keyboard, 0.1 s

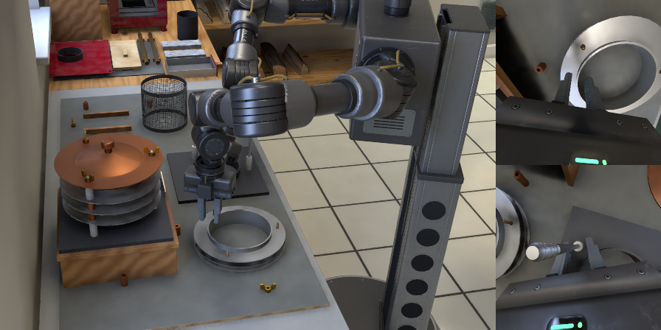R -78 966 1476, -37 86 -34, -68 0 73, 28. L -57 947 1287, 0 100 0, 97 0 -24, 24. Base. Camera 1019, 2 53 85, 100 -3 0

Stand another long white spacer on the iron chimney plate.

R> x1
